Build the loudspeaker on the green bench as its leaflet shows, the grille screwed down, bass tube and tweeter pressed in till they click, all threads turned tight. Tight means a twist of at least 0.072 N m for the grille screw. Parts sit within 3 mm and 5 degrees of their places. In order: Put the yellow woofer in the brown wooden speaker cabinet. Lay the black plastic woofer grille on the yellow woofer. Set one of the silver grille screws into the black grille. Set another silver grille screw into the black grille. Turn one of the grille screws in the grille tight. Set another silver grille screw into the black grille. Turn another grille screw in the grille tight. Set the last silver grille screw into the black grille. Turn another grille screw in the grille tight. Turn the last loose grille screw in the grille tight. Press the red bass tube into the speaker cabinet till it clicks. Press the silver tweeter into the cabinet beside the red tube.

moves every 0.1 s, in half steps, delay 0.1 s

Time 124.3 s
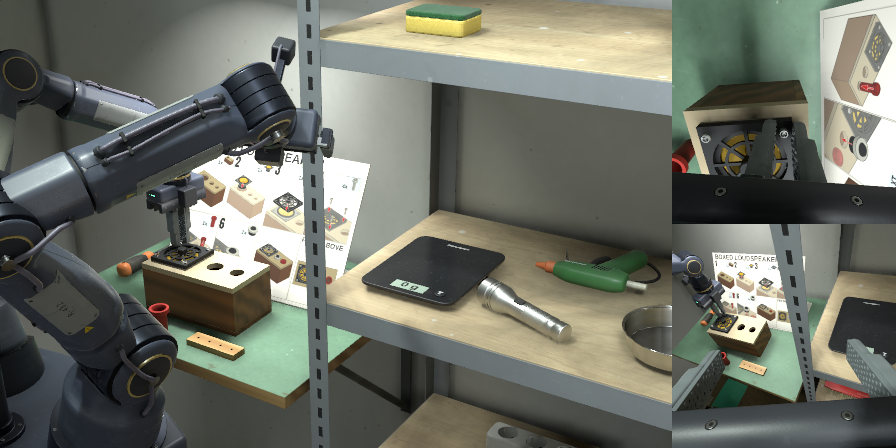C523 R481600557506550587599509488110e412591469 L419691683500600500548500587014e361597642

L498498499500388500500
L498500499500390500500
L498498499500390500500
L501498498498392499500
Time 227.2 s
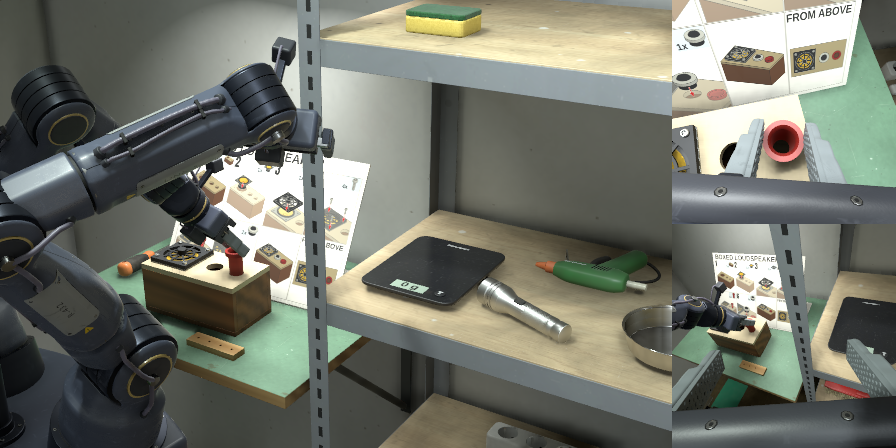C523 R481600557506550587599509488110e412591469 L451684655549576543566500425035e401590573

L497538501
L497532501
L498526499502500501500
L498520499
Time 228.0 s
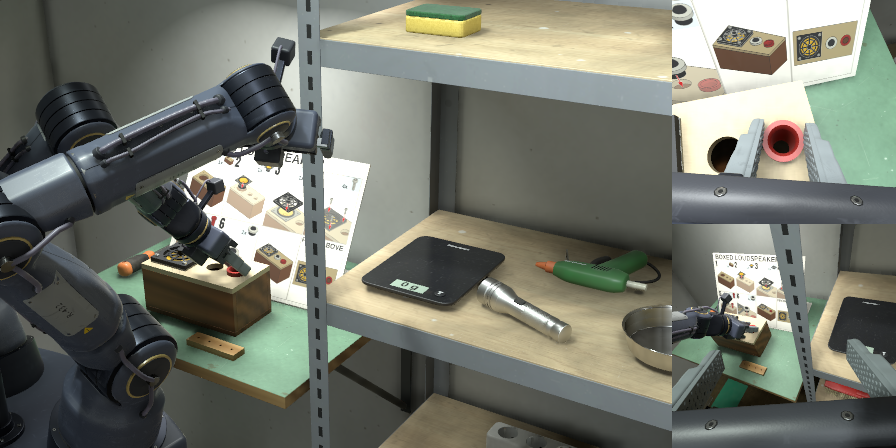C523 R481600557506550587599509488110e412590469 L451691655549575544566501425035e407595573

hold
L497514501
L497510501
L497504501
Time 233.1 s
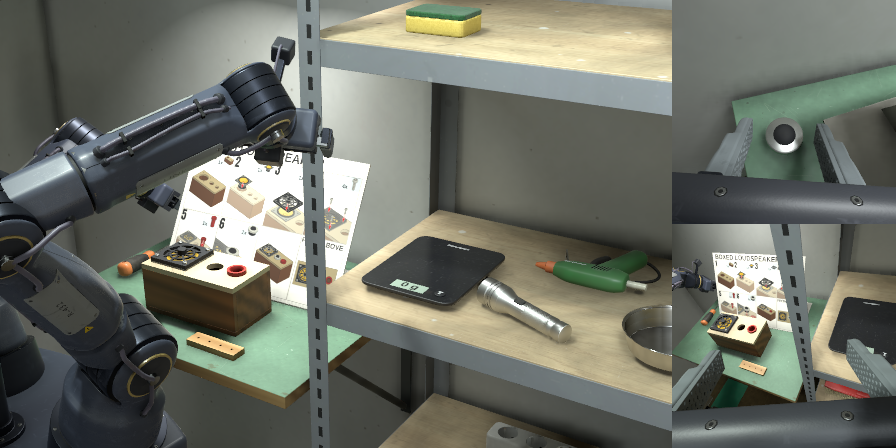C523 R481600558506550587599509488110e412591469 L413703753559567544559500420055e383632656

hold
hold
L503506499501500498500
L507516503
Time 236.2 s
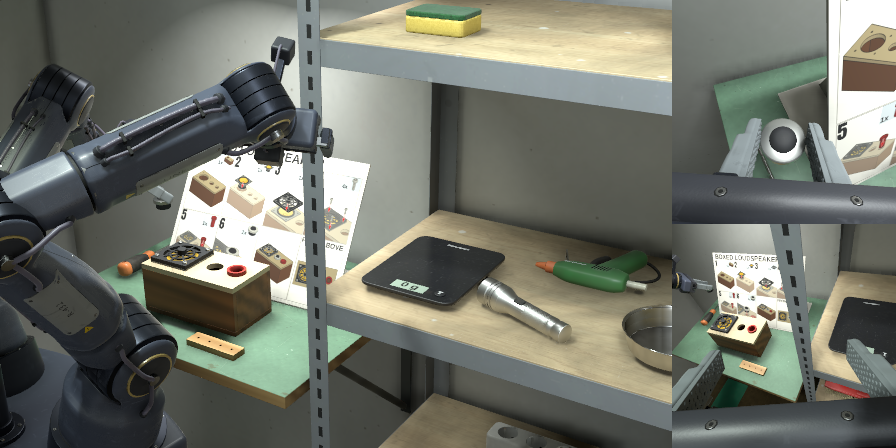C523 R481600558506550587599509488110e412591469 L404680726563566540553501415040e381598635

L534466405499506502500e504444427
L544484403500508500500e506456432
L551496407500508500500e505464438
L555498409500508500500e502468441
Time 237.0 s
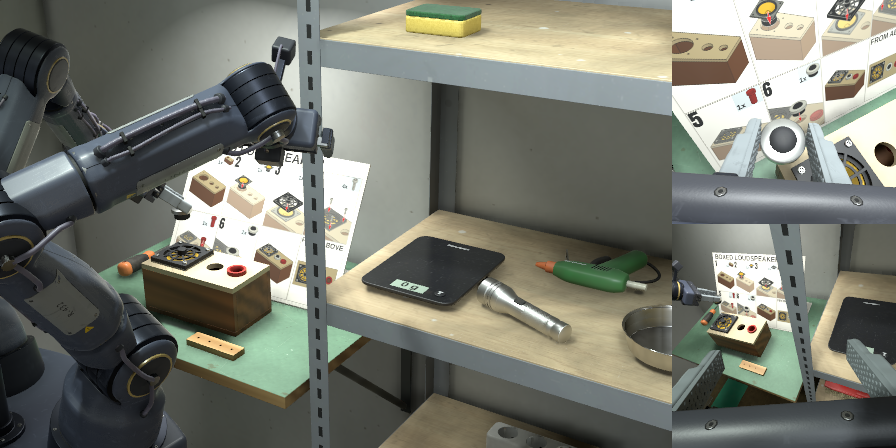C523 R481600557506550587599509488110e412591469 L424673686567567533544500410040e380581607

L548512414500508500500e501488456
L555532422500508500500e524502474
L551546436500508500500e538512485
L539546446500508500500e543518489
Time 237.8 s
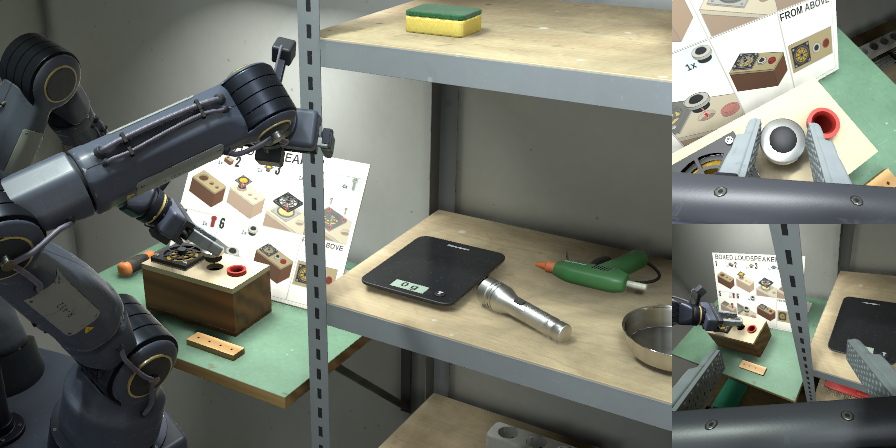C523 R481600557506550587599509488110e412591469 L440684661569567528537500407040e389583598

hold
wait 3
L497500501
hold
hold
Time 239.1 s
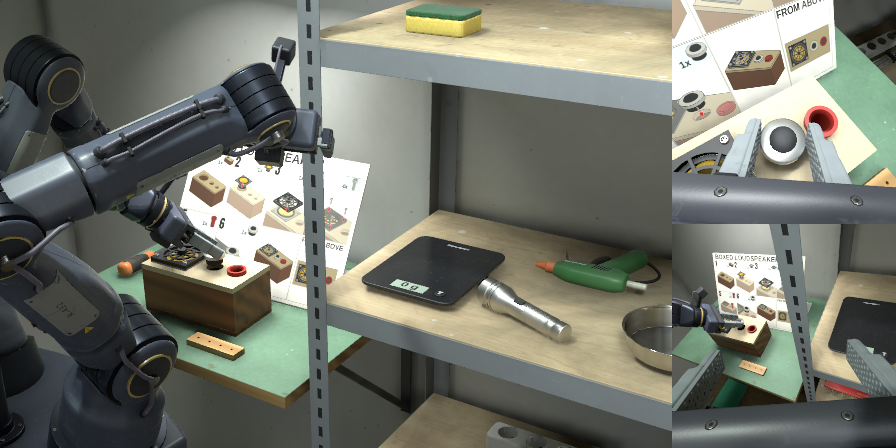C523 R481600557506550587599509488110e412591469 L440686661570566527536499407040e390584600

L497518501
L498520499
L498522499
L498518499
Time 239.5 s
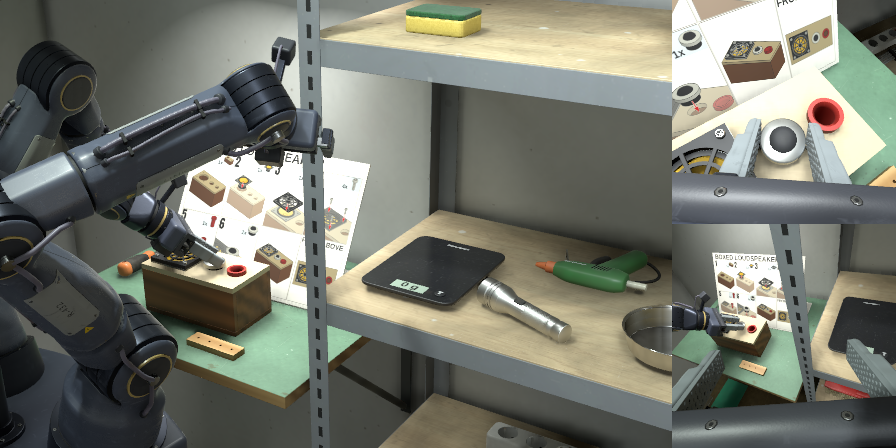C523 R481600557506550587599509488110e412591469 L440690661570566527536499407040e394587602

L498516499
L498520499
L497522501
hold
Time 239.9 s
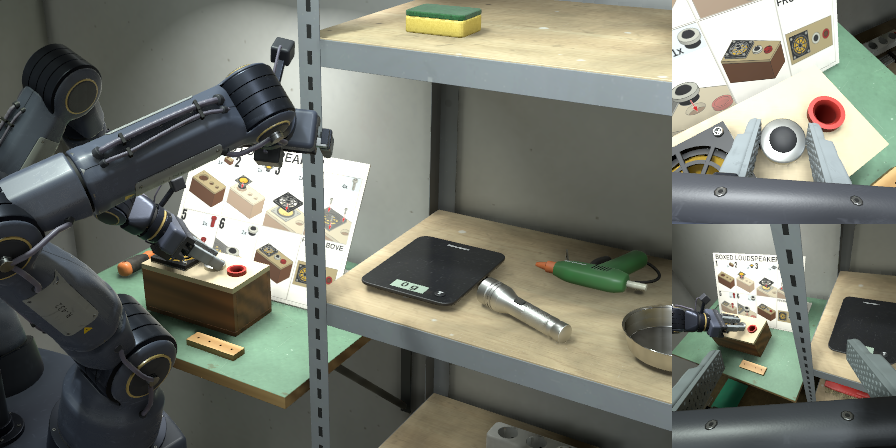C523 R481600557506550587599509488110e412590469 L440690661572564527536499407040e395588602

hold
L497516501
L497510501
L497506501
L497502501
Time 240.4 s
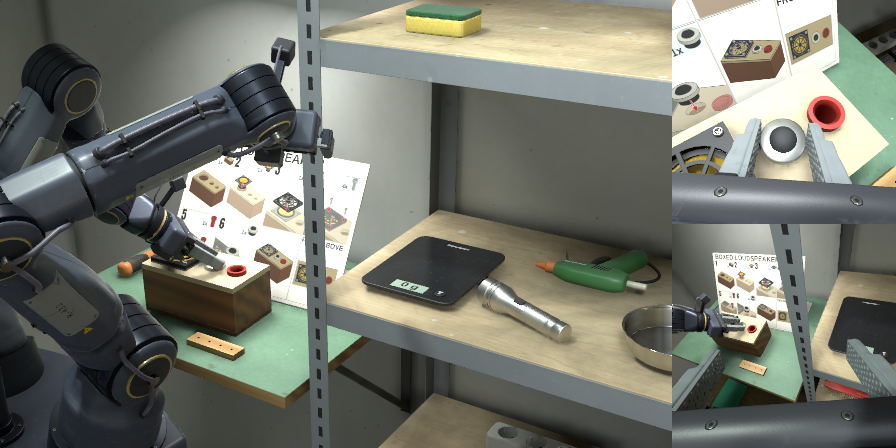C523 R481600557506550587599509488110e412591469 L440691661571565527536500407040e395587602

L497500501
hold
hold
L497498501
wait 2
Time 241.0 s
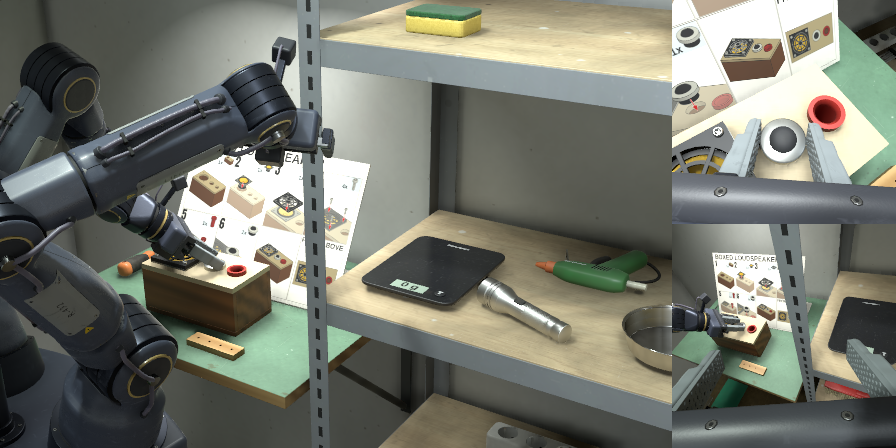C523 R481600557506550587599509488110e412591469 L440691661570566527536500407040e394587602

L497498501498500499510
L497498501498500499508
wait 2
L498492499
L496480498
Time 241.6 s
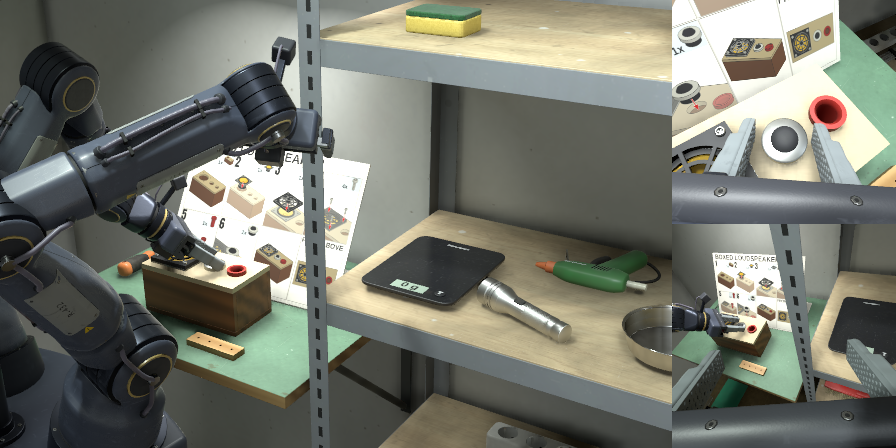C523 R481600557506550587599509488110e412591469 L440690661570566526536499407048e393587602

L489462490500500500540
L478442481500500500540
L465426470500500500540e405448457
L456418463500500500540e378448453
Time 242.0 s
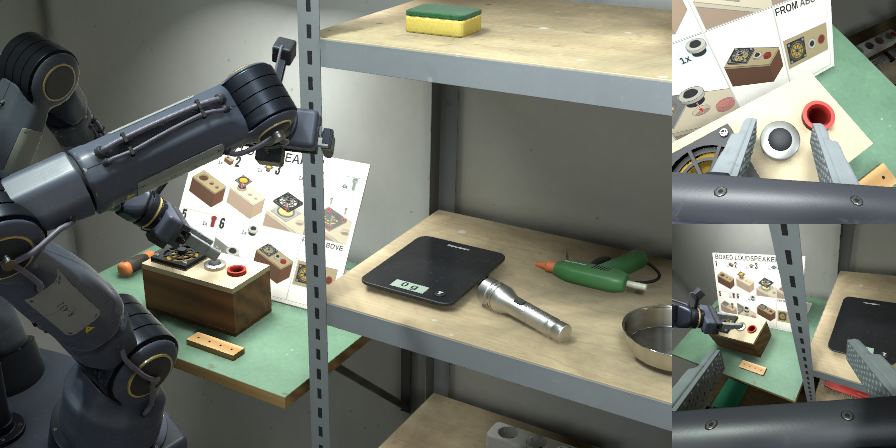C523 R481600557506550587599509488110e412591469 L437681658570566526536499407061e380578596

L452418457500500500540e356454458
L456430461500500500528e358470468
L465444470e383486475
L476462480e425496480
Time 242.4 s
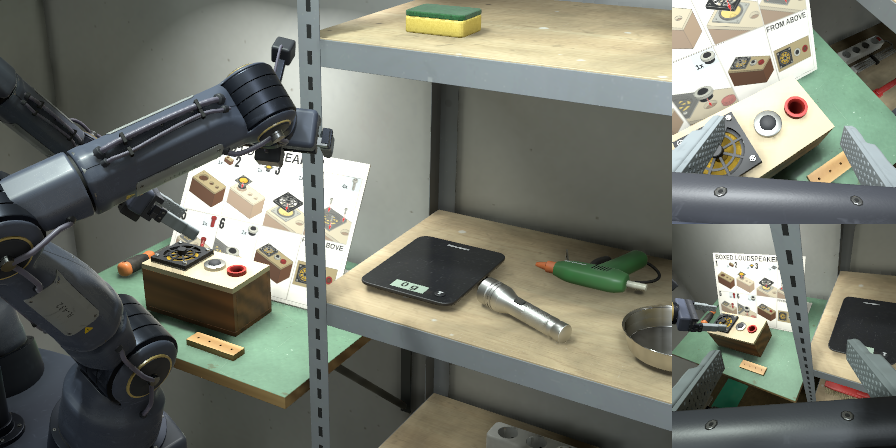C523 R481600557506550587599509488110e412591469 L427664650571566526536499407110e350571588

L486478487e461498484
Le488500492
hold
hold
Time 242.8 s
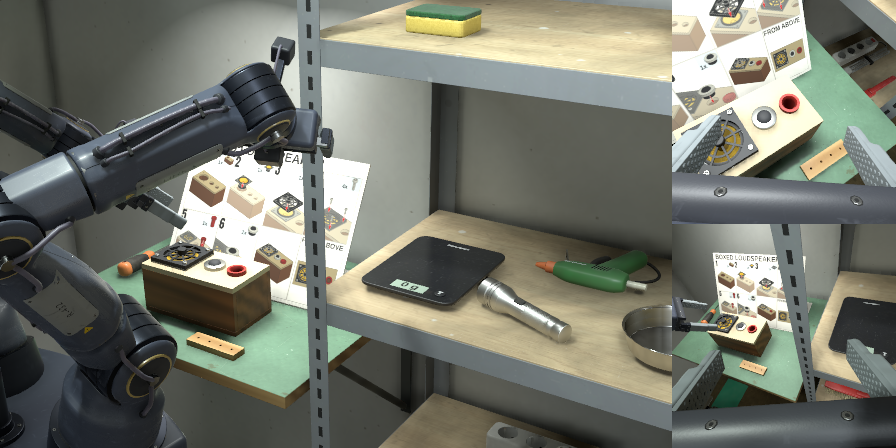C523 R481600557506550587599509488110e412591469 L425660648570566526536499407110e345571586

hold
hold
hold
hold
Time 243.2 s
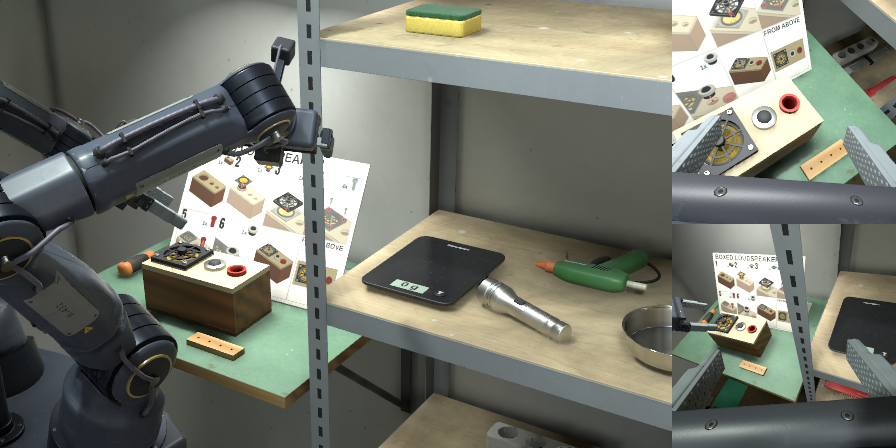C523 R481600557506550587599509488110e412591469 L425660648570566526536499407110e345571586

hold
hold
hold
hold
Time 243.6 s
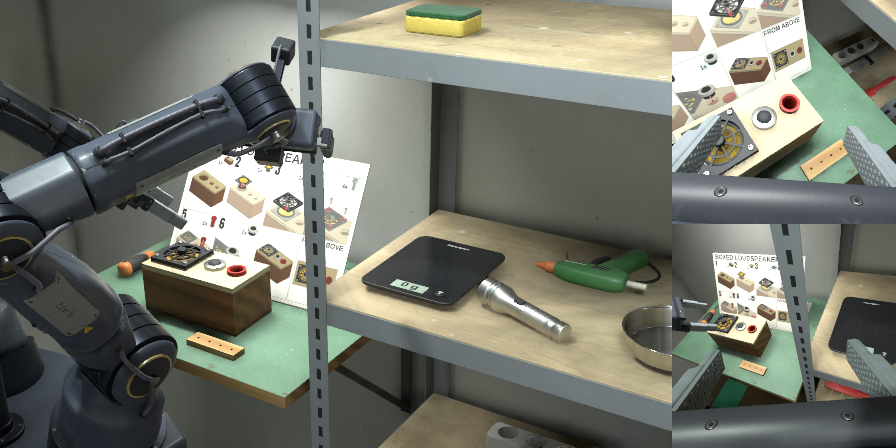C523 R481600557506550587599509488110e412591469 L425660648570566526536499407110e345571586

done
